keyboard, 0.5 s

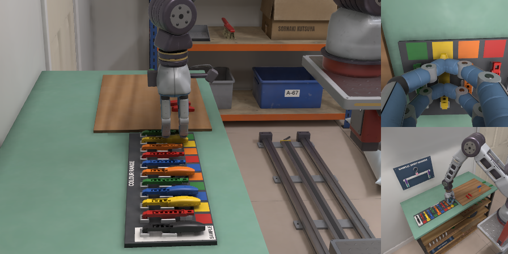R -24 472 1119, 3 100 0, 7 0 -100, 0, tips 19 -3 144, 18 5 145, -18 3 144, -18 -5 144. Base. Camera 511, 1 38 92, 100 -2 0

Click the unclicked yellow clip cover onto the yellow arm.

> a1 r32
